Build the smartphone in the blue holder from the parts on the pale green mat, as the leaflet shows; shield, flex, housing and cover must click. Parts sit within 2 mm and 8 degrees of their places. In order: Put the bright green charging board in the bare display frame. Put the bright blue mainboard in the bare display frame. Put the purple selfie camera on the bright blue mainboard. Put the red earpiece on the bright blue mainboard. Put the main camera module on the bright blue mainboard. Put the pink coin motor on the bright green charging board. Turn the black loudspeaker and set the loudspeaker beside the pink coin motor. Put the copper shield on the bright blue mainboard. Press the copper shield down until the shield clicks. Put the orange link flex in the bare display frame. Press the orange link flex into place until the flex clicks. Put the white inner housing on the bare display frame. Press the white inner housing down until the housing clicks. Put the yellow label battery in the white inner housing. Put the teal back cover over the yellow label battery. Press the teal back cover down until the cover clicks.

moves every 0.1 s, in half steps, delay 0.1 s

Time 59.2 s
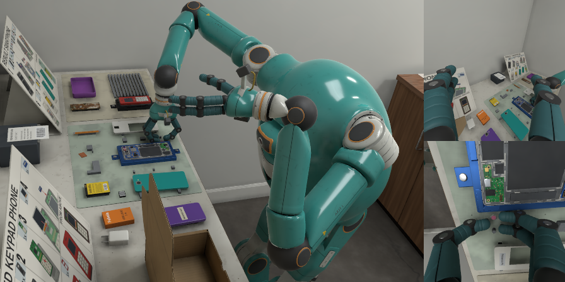C532 R479710574497600499404497471012t500485630i512515631m488514631e499623642 L500610472408508539539499592126t500575645i512426647m488426647e560678428

R500506500
Ri500499499
hold
R500504500
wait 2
Rt500504500i500495500m500495500
hold
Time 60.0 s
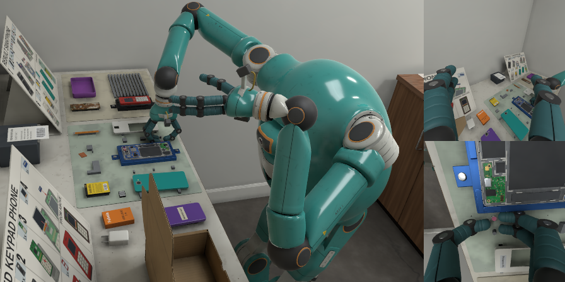C532 R479710575497600499404496471012t500485629i512514630m488514631e498623642 L500610473408508539539499592126t500575645i512426647m488426647e560678428

Rm500495500
R500504500t500503501i500495500m500495500
Rt500498501i500500501m500495500
Rt500499500i500499500m500500499
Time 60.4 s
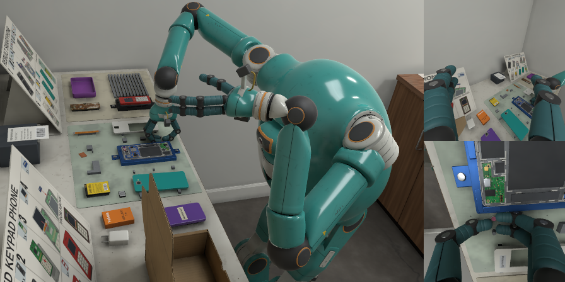C532 R479710574496600499404496471004t500488629i512510631m488509631e498623642 L500610472408508539539499592126t500575645i512426647m488426647e560678428

Rt500501499i500498499m500500499
Rt500502499i500498499m500500499
hold
Rt500503499i500497499
Rm500499500
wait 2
R500490500
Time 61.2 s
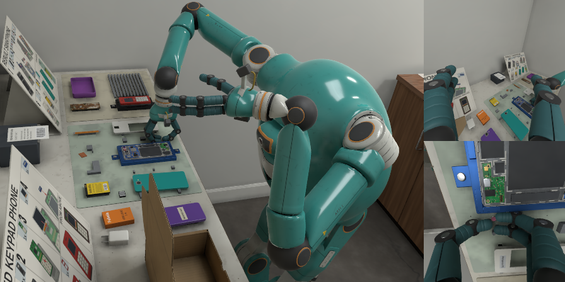C532 R479710574496600499404496471002t500488629i512510630m488506630e498624642 L500610473408508539539499592126t500575645i512426647m488426647e560678428

R502480500
R501474496
R502474488500504498500
R507478467501516496500
